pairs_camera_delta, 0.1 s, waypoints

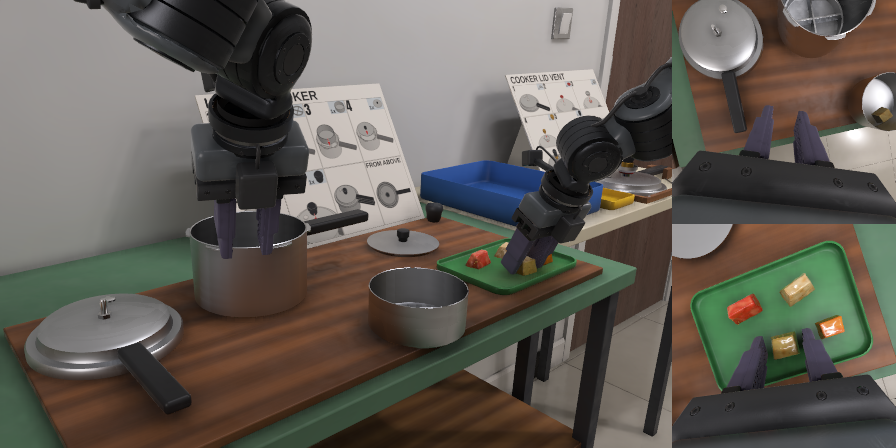R 292 55 925, -21 75 63, 87 -14 46, 45. L -89 15 589, -14 73 66, 95 -9 29, 28. Base. Camera 1172, 1 -95 -31

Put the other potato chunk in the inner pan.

R: position x=+1 y=-1 z=-1 rotation rx=-0.1 ry=-0.1 rz=-0.1 grip=-11 | L: position x=+0 y=+1 z=+1 rotation rx=-0.6 ry=+0.0 rz=-0.5 | base forward=+0 left=+0 turn_left=+0.0
